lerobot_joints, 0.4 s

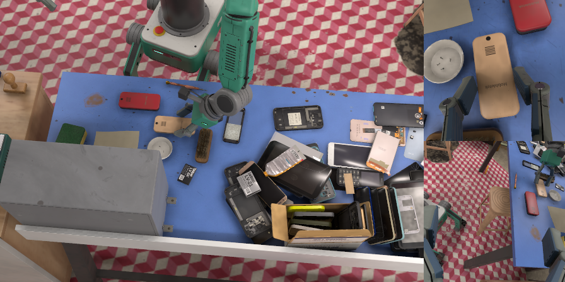R joints 139 25 16 116 39 -46 40, 420 -124 956, -14 84 -53, 97 23 11, 116. L joints 117 11 -7 88 65 -47 41, 583 281 775, 21 -61 -76, -95 -32 0, 49. Torso joints 239. Camera 1159 642 2139, -37 -18 -91, -40 92 -1
{"right_j1.pos": 139.3, "right_j2.pos": 25.1, "right_j3.pos": 16.2, "right_j4.pos": 115.6, "right_j5.pos": 39.5, "right_j6.pos": -46.0, "right_j7.pos": 39.9, "right_grip.pos": 100, "left_j1.pos": 116.9, "left_j2.pos": 11.4, "left_j3.pos": -7.0, "left_j4.pos": 87.7, "left_j5.pos": 65.3, "left_j6.pos": -46.5, "left_j7.pos": 40.7, "left_grip.pos": 42, "t1.pos": 239.3}

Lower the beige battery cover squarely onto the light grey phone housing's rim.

{"right_j1.pos": 139.2, "right_j2.pos": 25.1, "right_j3.pos": 16.3, "right_j4.pos": 115.6, "right_j5.pos": 39.5, "right_j6.pos": -46.1, "right_j7.pos": 39.9, "right_grip.pos": 100, "left_j1.pos": 116.8, "left_j2.pos": 11.3, "left_j3.pos": -7.1, "left_j4.pos": 87.6, "left_j5.pos": 65.2, "left_j6.pos": -46.5, "left_j7.pos": 40.8, "left_grip.pos": 55, "t1.pos": 239.2}
